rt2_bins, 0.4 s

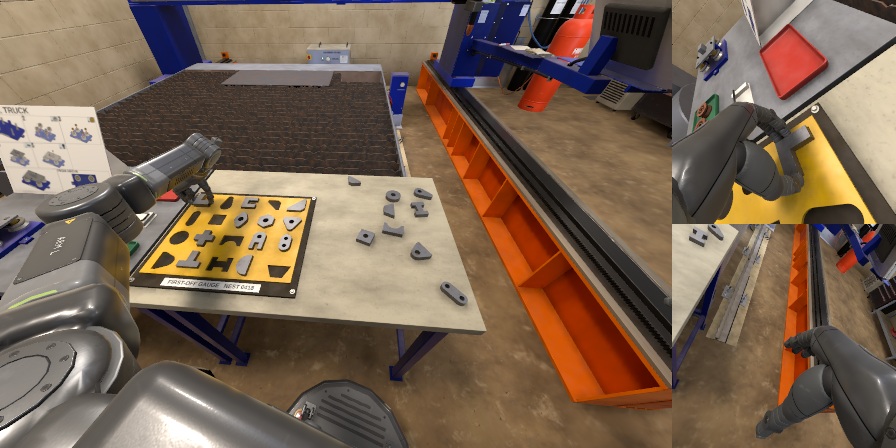R 332 -399 1062, 0 0 -100, 100 0 0, 96, tips 15 -12 123, 21 106 124, 4 106 125, -13 107 122, -28 104 102. L 473 669 891, 0 0 -100, 26 -97 0, 49, tips 16 -14 124, 24 -78 125, 7 -78 125, -10 -43 56, -22 -42 51. Base. Head 20 45. Camera 84 29 1390, 64 24 -73, 34 -94 -1

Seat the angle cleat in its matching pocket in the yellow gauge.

0 128 128 128 128 128 128 0 128 128 128 128 128 128 128 128 128 128 128 128 128 128 128 128 128 126 128 128 126 165 127 131 129 127 126 128 128 126 128 128 128 128 128 128 128 128 128 128 128 128
